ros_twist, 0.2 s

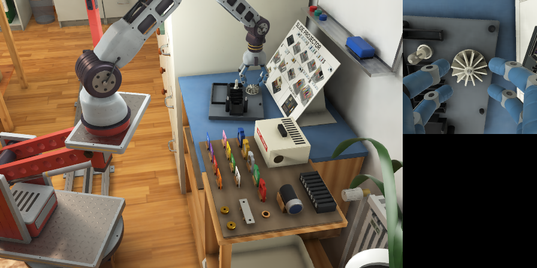R 775 406 76, 1 3 -100, 98 18 1, 45, tips 18 -31 146, 18 30 147, -18 31 146, -18 -30 146. Base. Camera 821 -1081 924, -14 78 -61, 99 17 -1

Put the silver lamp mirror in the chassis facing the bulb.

twist: {linear: {x: 0.000, y: 0.000, z: 0.091}, angular: {x: 0.00, y: 0.00, z: 0.00}}
gripper: {position: 0.046}
thumb: {thumb_x: 0.000, thumb_y: 0.000, thumb_z: 0.000}
index: {index_x: 0.000, index_y: 0.000, index_z: 0.000}
middle: {middle_x: 0.000, middle_y: 0.000, middle_z: 0.000}
ring: {ring_x: 0.000, ring_y: 0.000, ring_z: 0.000}
cmd_vel: {linear: {x: 0.000, y: 0.000}, angular: {z: 0.00}}
